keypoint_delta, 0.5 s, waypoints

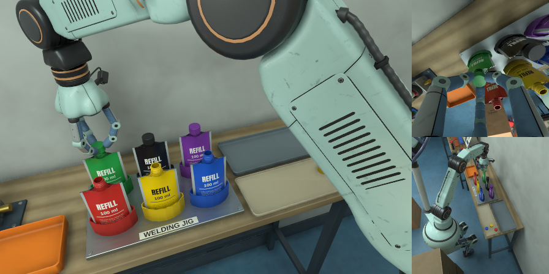R -248 352 449, 0 100 -1, 76 -1 -65, 21, tips 0 -21 146, 15 8 146, -15 8 146. Camera 523, -3 61 79, 100 4 0

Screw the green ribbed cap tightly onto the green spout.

R500506500520500497478500503t500521489i478483484m523484484
